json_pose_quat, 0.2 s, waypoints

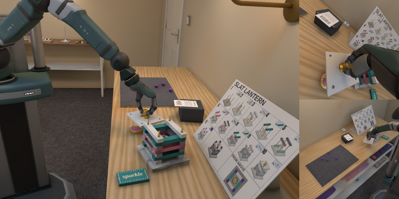R 416 531 108, -2 -3 -100, 58 82 -4, 13, tips 16 34 124, 21 63 125, 4 61 126. Base. Camera 1213 110 545, -81 44 -39, 46 88 5
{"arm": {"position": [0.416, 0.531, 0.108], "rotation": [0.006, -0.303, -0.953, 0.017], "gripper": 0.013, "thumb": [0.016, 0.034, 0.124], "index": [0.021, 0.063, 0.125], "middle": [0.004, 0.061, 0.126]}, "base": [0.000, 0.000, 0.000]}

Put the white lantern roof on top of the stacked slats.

{"arm": {"position": [0.443, 0.529, 0.175], "rotation": [0.005, -0.304, -0.953, 0.020], "gripper": 0.000, "thumb": [0.017, 0.052, 0.117], "index": [0.020, 0.051, 0.121], "middle": [0.005, 0.053, 0.123]}, "base": [0.000, 0.000, -0.001]}
